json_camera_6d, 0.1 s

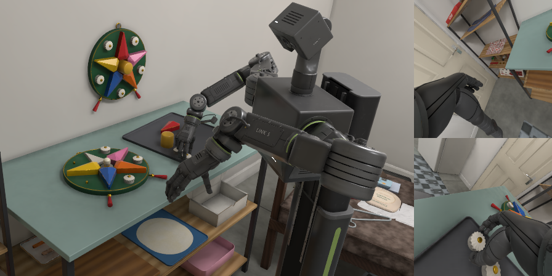R -79 63 1687, -10 89 44, -40 37 -84, 47, tips 13 9 104, 20 69 105, 5 69 105, -8 34 55, -18 33 50. L -41 128 1033, -10 89 44, 95 -5 31, 81, tips 13 10 103, 18 -89 104, 3 -90 105, -11 -90 102, -24 -88 86. Base. Camera 831, 10 -89 -44
{"right": {"position": [-0.079, 0.063, 1.687], "rotation": [0.912, 0.261, -0.316, -0.397, 0.367, -0.842], "gripper": 0.047, "thumb": [0.013, 0.009, 0.104], "index": [0.020, 0.069, 0.105], "middle": [0.005, 0.069, 0.105], "ring": [-0.008, 0.034, 0.055], "little": [-0.018, 0.033, 0.050]}, "left": {"position": [-0.041, 0.128, 1.033], "rotation": [-0.297, -0.449, 0.843, 0.950, -0.046, 0.310], "gripper": 0.081, "thumb": [0.013, 0.010, 0.103], "index": [0.018, -0.089, 0.104], "middle": [0.003, -0.090, 0.105], "ring": [-0.011, -0.090, 0.102], "little": [-0.024, -0.088, 0.086]}, "base": [0.000, 0.000, 0.000]}

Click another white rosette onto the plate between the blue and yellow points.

{"right": {"position": [-0.078, 0.063, 1.690], "rotation": [0.912, 0.262, -0.315, -0.396, 0.367, -0.841], "gripper": 0.047, "thumb": [0.013, 0.009, 0.104], "index": [0.020, 0.069, 0.105], "middle": [0.005, 0.070, 0.105], "ring": [-0.008, 0.034, 0.055], "little": [-0.018, 0.032, 0.050]}, "left": {"position": [-0.041, 0.128, 1.033], "rotation": [-0.297, -0.449, 0.842, 0.949, -0.045, 0.311], "gripper": 0.081, "thumb": [0.013, 0.010, 0.103], "index": [0.018, -0.089, 0.104], "middle": [0.003, -0.090, 0.105], "ring": [-0.011, -0.090, 0.102], "little": [-0.024, -0.088, 0.086]}, "base": [0.000, 0.000, 0.000]}
